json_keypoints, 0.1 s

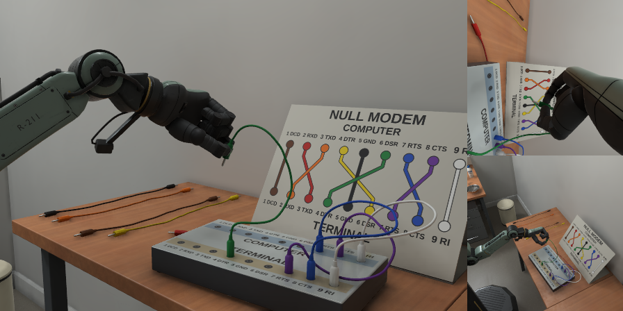R 320 -534 200, -25 -80 -54, 92 -37 11, 0, tips 22 43 128, 26 67 131, 8 54 76, -14 51 67. Base. Camera -465 -399 326, 97 -17 -17, -17 -99 0
{"arm": {"points": [351.0, -437.5, 265.0, 311.2, -529.9, 198.9, 329.7, -537.2, 201.0], "thumb": [22.4, 43.2, 128.0], "index": [25.8, 66.6, 130.6], "middle": [8.2, 54.3, 76.0], "ring": [-13.7, 51.3, 67.3]}, "base": [0.0, 0.0, 0.000]}

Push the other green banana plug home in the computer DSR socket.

{"arm": {"points": [309.7, -467.7, 257.0, 270.1, -569.6, 206.5, 289.1, -575.8, 208.0], "thumb": [24.8, 58.6, 120.1], "index": [27.8, 51.7, 122.1], "middle": [8.2, 54.4, 76.0], "ring": [-13.6, 51.3, 67.2]}}
